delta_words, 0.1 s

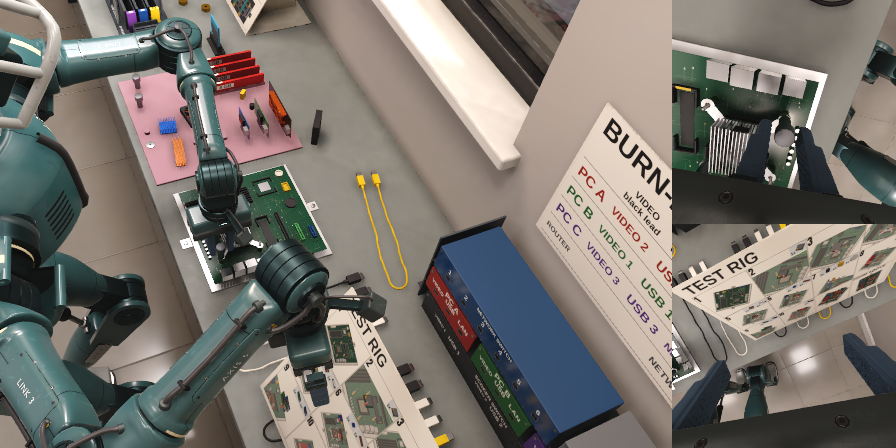R 54 807 382, 17 98 4, 22 0 -98, 110. L -108 1105 745, 0 100 1, -92 0 -40, 25. Base. Camera 1170, 9 80 59, 99 -11 0

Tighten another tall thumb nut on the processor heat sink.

R right 0 L ccw 31 B500500500
